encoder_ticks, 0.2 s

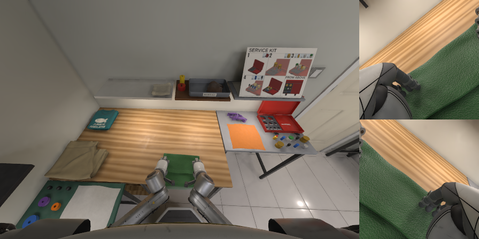R joints -13 12 -44 99 -33 -53 56, 402 -103 19, 6 0 -100, 100 -1 6, 104, tips 9 -10 133, 25 114 134, 6 115 135, -11 110 132. L joints -7 17 -50 98 -29 -54 58, 415 93 19, 6 -1 -100, -99 8 -6, 104, tips 9 11 132, 25 -109 136, 7 -117 135, -12 -111 131. Torso joints 930. Base. Head 0 48. Camera 131 0 847, 67 0 -74, 0 -100 0
1897,2183,1545,3170,1672,1441,2681,104,9,-10,133,25,114,134,6,115,135,-11,110,132,1964,2242,1476,3167,1723,1429,2708,104,9,11,132,25,-109,136,7,-117,135,-12,-111,131,930,0,0,2048,2047,2595

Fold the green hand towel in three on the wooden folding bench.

1908,2193,1535,3165,1676,1436,2696,104,8,-17,130,25,113,135,6,121,134,-11,112,132,1971,2243,1475,3161,1724,1432,2713,104,7,19,129,25,-112,135,7,-118,135,-12,-113,131,930,0,0,2048,2047,2595
